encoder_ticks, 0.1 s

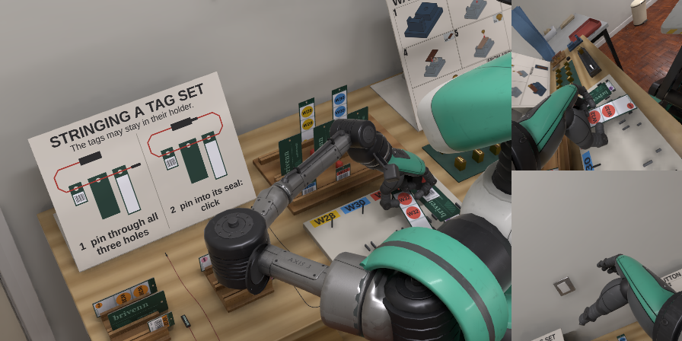R joints 95 83 -41 140 -128 75 -58, 457 -237 1324, 80 49 -34, 59 -75 31, 96, tips 15 -12 123, 21 106 124, 4 106 125, -13 107 122, -28 104 102. L joints 88 16 -91 103 103 -58 -31, 312 -133 897, -8 4 -100, 38 92 1, 20, tips 17 -22 106, 17 -70 108, 6 -44 67, -10 -42 60, -21 -40 55. Torso joints 237. Camera -266 766 1995, 54 -49 -69, -71 -70 -7
3131,2991,1577,3636,597,2899,1387,96,15,-12,123,21,106,124,4,106,125,-13,107,122,-28,104,102,3051,2233,1010,3215,3220,1387,1694,20,17,-22,106,17,-70,108,6,-44,67,-10,-42,60,-21,-40,55,237

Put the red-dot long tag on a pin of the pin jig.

3131,2991,1576,3636,597,2899,1387,96,15,-12,123,21,106,124,4,106,125,-13,107,122,-28,104,102,3056,2232,1008,3212,3204,1402,1735,17,17,-24,106,18,-67,107,6,-44,67,-10,-42,59,-21,-40,55,237
